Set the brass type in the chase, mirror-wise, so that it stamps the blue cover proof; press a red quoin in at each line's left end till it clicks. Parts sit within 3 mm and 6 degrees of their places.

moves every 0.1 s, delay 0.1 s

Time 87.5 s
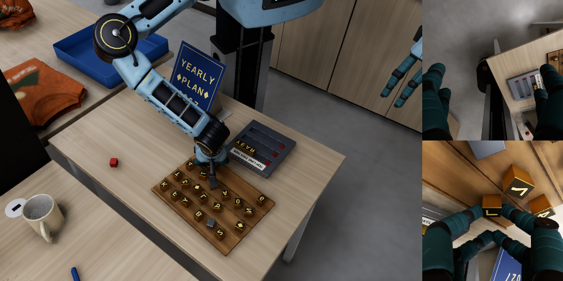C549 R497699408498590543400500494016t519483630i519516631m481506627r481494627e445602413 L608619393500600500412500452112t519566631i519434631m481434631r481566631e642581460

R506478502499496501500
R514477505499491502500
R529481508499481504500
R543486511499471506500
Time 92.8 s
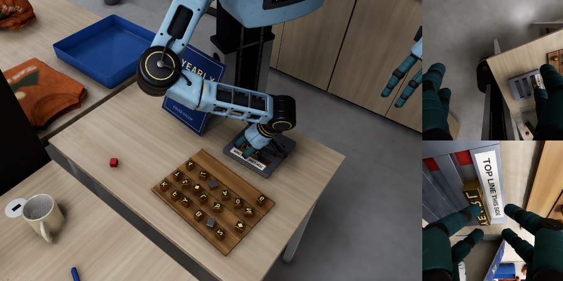C549 R521691409476591534419500442027t519478631i519522631m481521631r481479631e464612402 L608619393500600500412500452112t519566631i519434631m481434631r481566631e642581460

R447498458500547501500
R447499456500548500500
R447499455499548500500
R447499455499549500500
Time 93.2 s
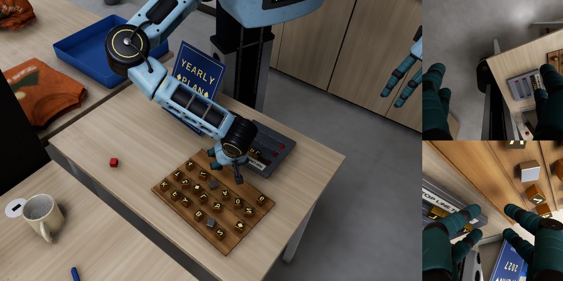C549 R504690395497590543400500492027t519478631i519522631m481522631r481478631e450603409 L608619393500600500412500452112t519566631i519434631m481434631r481566631e642581460

R447500455499548501500
R447502455500547501500
R454505461500541500500
R465509470499531500500
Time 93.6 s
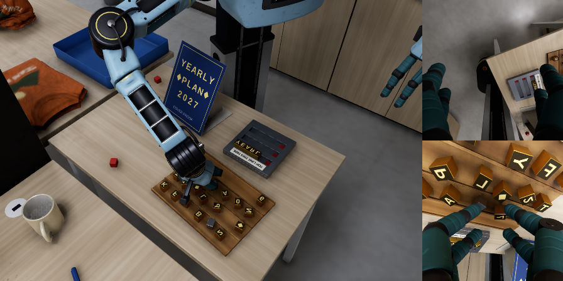C549 R488691380518590539410500544027t519478631i519522631m481522631r481478631e444598413 L608619393500600500412500452112t519566631i519434631m481434631r481566631e642581460

R478510481499520500500
R489507491
hold
hold
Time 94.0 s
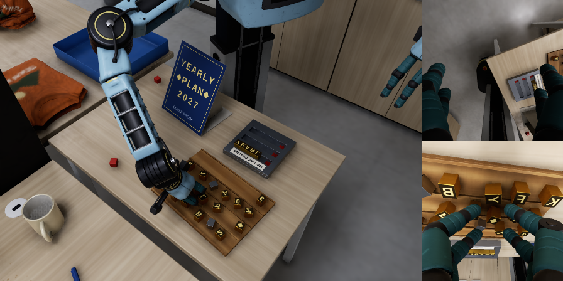C549 R482694375525590535419500559027t519478631i519522631m481522631r481478631e444599413 L608619393500600500412500452112t519566631i519434631m481434631r481566631e642581460

hold
hold
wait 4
R501505503500498500500
R502511503500496500500
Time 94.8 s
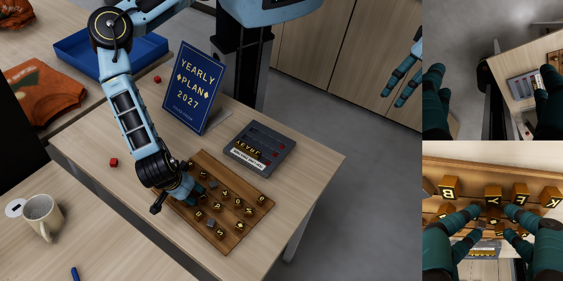C549 R482694375525590535419500558027t519478631i519522631m481522631r481478631e444599413 L608619393500600500412500452112t519566631i519434631m481434631r481566631e642581460

R502515503
R501514502t500506500i500494500m500494500r500504500
R500509502
R500504502499500501500t500506500r500504500
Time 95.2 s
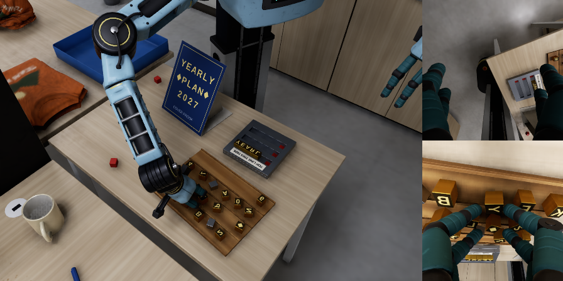C549 R483699376524590536417500556020t519482631i519518631m481518631r481480631e446602412 L608619393500600500412500452112t519566631i519434631m481434631r481566631e642581460

Rt500501500i500499500m500495500r500504501
Rm500497500r500504501
Rt500502499i500497499m500499499r500501500
Rt500508497i500489496m500492496r500507496
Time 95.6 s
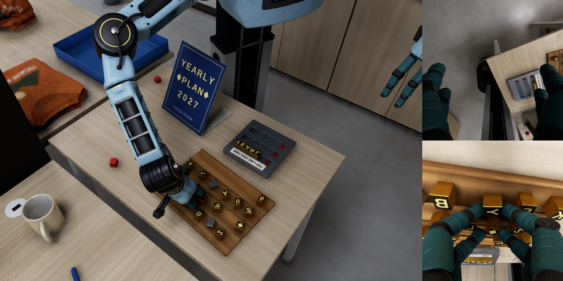C549 R482699376523591535417500556019t519482632i519518632m481514631r481484632e446602412 L608619393500600500412500452112t519566631i519434631m481434631r481566631e642581460

Rt500513495i500482493m500485493r500514493
R500498501t500515494i500478491m500482492r500517492
R500491501t500515494i500477490m500485493r500515493
R501484502500499500500m500490495r500510496
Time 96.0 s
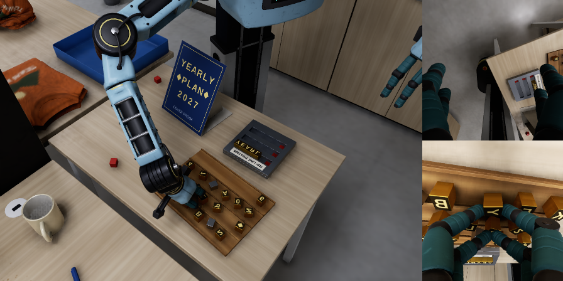C549 R482699376523591535417500556016t519484631i519517631m481504627r481493627e445602412 L608619393500600500412500452112t519566631i519434631m481434631r481566631e642581460

R507478506500495500500i500478491m500491496r500509496
R515477511501489501500t500513495i500479491m500492496r500508496
R529480521501478502500i500480491m500493496r500507496
R542485531502467503500i500480492m500493497r500507497
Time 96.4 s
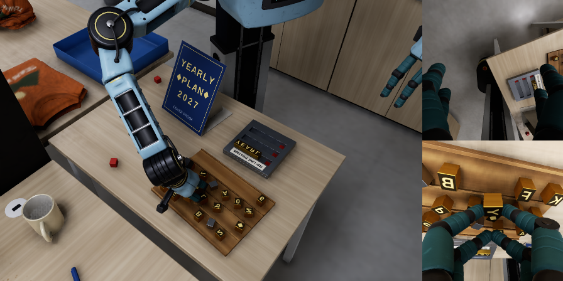C549 R486692379518591538412499547016t519484631i519517631m481504627r481493627e444599413 L608619393500600500412500452112t519566631i519434631m481434631r481566631e642581460

R553491538502459504500t500512495i500481492
R558495541501455505500m500494497r500506497e528519478
R559498542500454505500
R559498542500453505500t500512496
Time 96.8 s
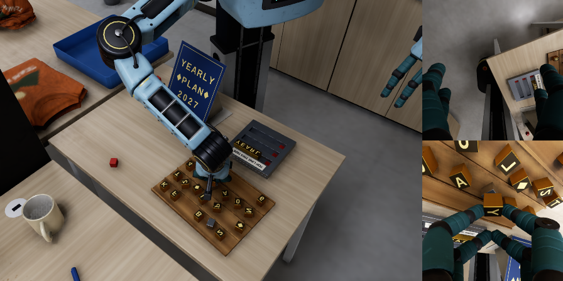C549 R503690391494591542400493500016t519484631i519517631m481504627r481492627e451604407 L608619393500600500412500452112t519566631i519434631m481434631r481566631e642581460

R559499543499453505500
R560499542499453505500r500507497
R559500541498454504500
R556501539498456503500
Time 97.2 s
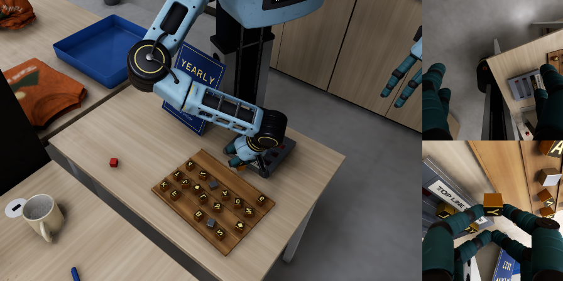C549 R522691404469590531415488449016t519484631i519517631m481504627r481492627e469614400 L608619393500600500412500452112t519566631i519434631m481434631r481566631e642581460

R545502531498465502500t500511496i500482493r500506498
R532502523498475501500
R518502513498486500500m500495498r500505498
hold
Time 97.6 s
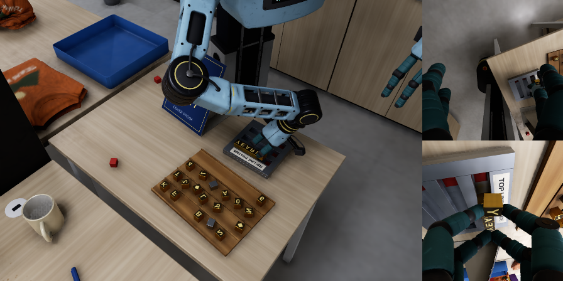C549 R534691412458589516437484424016t519484631i519517631m481504627r481492628e484619398 L608619393500600500412500452112t519566631i519434631m481434631r481566631e642581460

Ri500483493m500496498
Rt500510496r500504498
R500499501500500500500
Ri500484493m500496498
R499502502
R498508503i500483493m500495498r500505498
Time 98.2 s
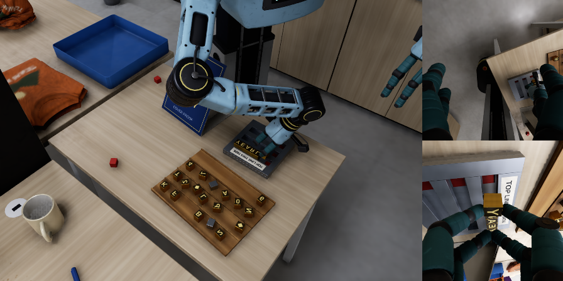C549 R535692413458590515438484423016t519484631i519517631m481505627r481492628e485619398 L608619393500600500412500452112t519566631i519434631m481434631r481566631e642581460

R497512504
R498512503t500511496i500482492m500494497r500506497
R499509503501500500500
R501505503501500499500
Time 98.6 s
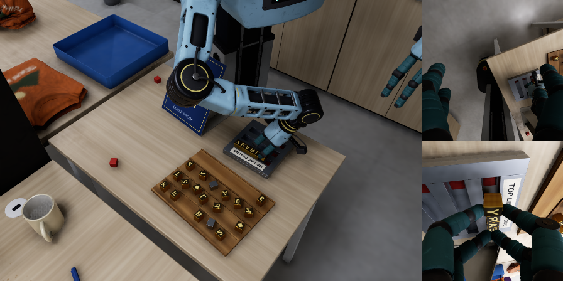C549 R534695414458589515438484423016t519484631i519517631m481505627r481492628e485621399 L608619393500600500412500452112t519566631i519434631m481434631r481566631e642581460

R501502502503500497500
R499502500506500494500
R497503498509500493500
R496506498509500493500
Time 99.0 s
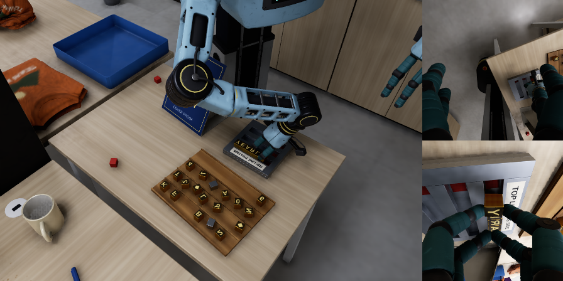C549 R534696414462590521437492422016t519485630i519518631m481504627r481492628e483621399 L608619393500600500412500452112t519566631i519434631m481434631r481566631e642581460

R496506499507500494500
R497504501
R497501502
hold
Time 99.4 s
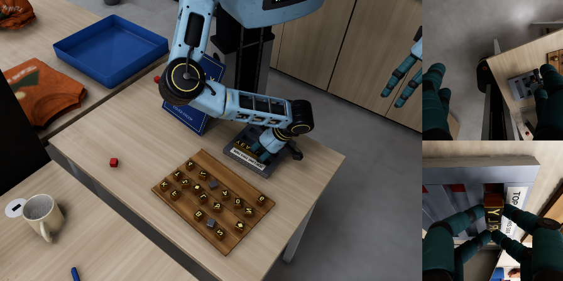C549 R533698413467591526437499422016t519485630i519518631m481504627r481492628e480620399 L608619393500600500412500452112t519566631i519434631m481434631r481566631e642581460

hold
Ri500481492
hold
Ri500480492r500507497
Rt500508498i500485495m500495498r500505498
Rt500503499i500495498m500498499r500502499
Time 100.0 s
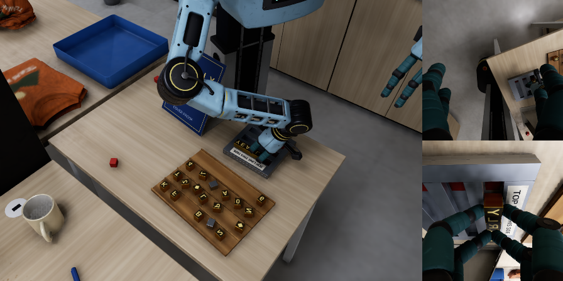C549 R533698413467591526437500422016t519485631i519517631m481504627r481492628e480620399 L608619393500600500412500452112t519566631i519434631m481434631r481566631e642581460

Rt500499500i500501500m500501500r500499500
Rt500497500i500503500m500503500r500497500
Rt500495500i500505500m500505500r500495500
Rt500494500i500506500m500512502r500491502
Rt500494500i500506500m500513502r500491502
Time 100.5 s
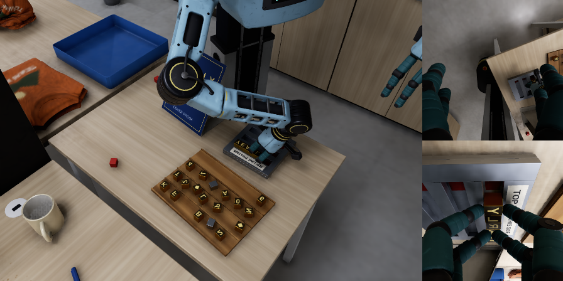C549 R533698413467591526437500422023t519481631i519520631m481508628r481489628e480620399 L608619393500600500412500452112t519566631i519434631m481434631r481566631e642581460

Rt500495501i500506501m500511503r500492503
Rt500496501m500507502r500494502
hold
R500500501t500501500i500499500m500500501r500500501
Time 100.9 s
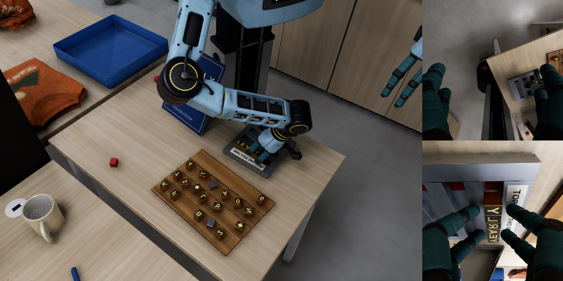C549 R533698413467591526437500422032t518476631i519525631m481520630r481480631e480620399 L608619393500600500412500452112t519566631i519434631m481434631r481566631e642581460

Rt500505498i500492498m500494498r500506498
R500499501t500507498i500490497m500491497r500509497
R500497501i500491498m500493498r500507498
R500493501t500498501i500502501m500506501r500495501
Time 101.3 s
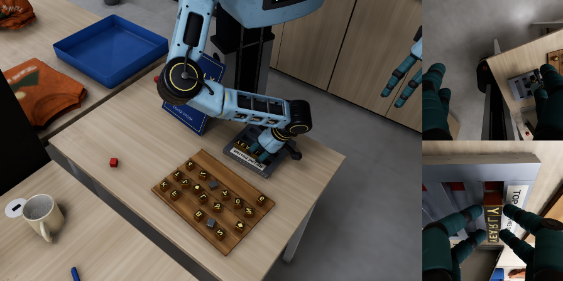C549 R533698413467591526437500422020t518482630i519518629m481513629r481486629e480620399 L608619393500600500412500452112t519566631i519434631m481434631r481566631e642581460

R500488501r500492502
R499484501t500496502i500505502m500508502
R494483498500501500500t500498501i500502501
R485485492500503500500
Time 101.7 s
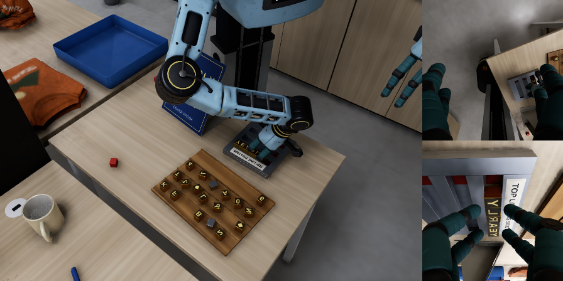C549 R532694413467591526437500422028t518478631i519522631m481521631r481479631e478618399 L608619393500600500412500452112t519566631i519434631m481434631r481566631e642581460

R470488483501506500500
R455492475501509501500
R443495469500511501500
R438498467500512501500
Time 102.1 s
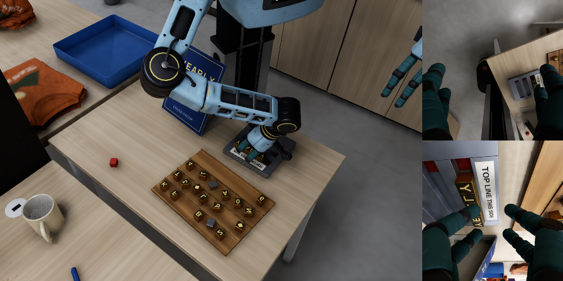C549 R520691406470590530431500428028t518478631i519522631m481522631r481478631e466613401 L608619393500600500412500452112t519566631i519434631m481434631r481566631e642581460

R436499465500513500500
R436499465500512500500
R437501465500512501500
R440503467499511501500
